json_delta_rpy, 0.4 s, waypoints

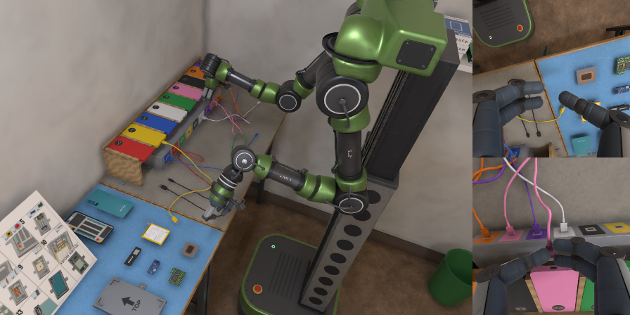R 629 -263 130, 15 -3 -99, 1 100 -3, 3, tips 0 -10 129, 12 10 131, -12 10 130. L 327 331 122, 8 1 -100, 34 94 3, 18, tips 0 18 129, 12 -17 131, -12 -17 131. Base. Camera 83 1015 1063, 21 -70 -68, -93 -36 9

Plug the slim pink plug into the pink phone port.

{"right": {"position": {"x": 12.6, "y": 0.7, "z": 0.0}, "rotation": {"roll": -0.8, "pitch": 4.3, "yaw": 0.0}, "grip": 0.00, "thumb": {"thumb_x": 0.0, "thumb_y": 17.0, "thumb_z": -13.0}, "index": {"index_x": 0.0, "index_y": -14.0, "index_z": -7.9}, "middle": {"middle_x": 0.0, "middle_y": -12.9, "middle_z": -8.0}}, "left": {"position": {"x": 0.5, "y": 0.2, "z": -0.3}, "thumb": {"thumb_x": 0.0, "thumb_y": 0.1, "thumb_z": -0.1}, "index": {"index_x": 0.0, "index_y": 0.6, "index_z": 0.0}, "middle": {"middle_x": 0.0, "middle_y": -0.1, "middle_z": -0.1}}, "base": {"forward": 0.1, "left": 0.1, "turn_left": 0.0}}
